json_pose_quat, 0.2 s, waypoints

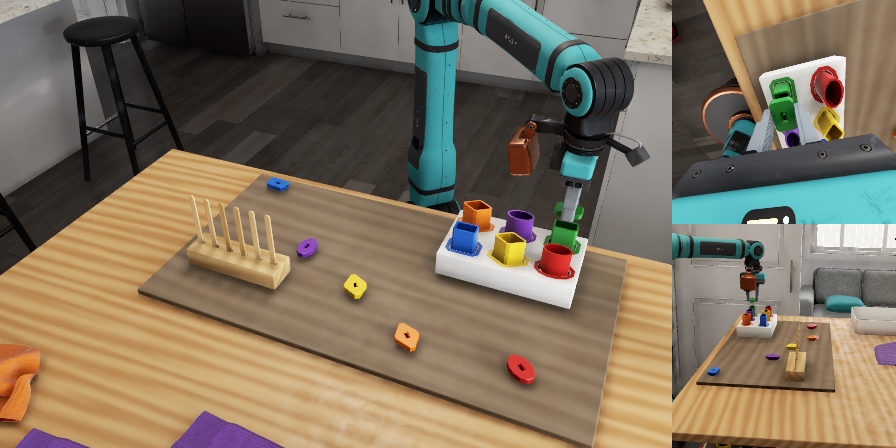R 339 424 1012, 0 0 -100, 98 22 0, 29. Camera 1287 686 1652, -62 -52 -59, -62 78 -4
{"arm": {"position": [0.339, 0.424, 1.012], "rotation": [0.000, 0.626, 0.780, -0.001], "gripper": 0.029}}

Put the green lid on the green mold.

{"arm": {"position": [0.339, 0.425, 1.011], "gripper": 0.000}}
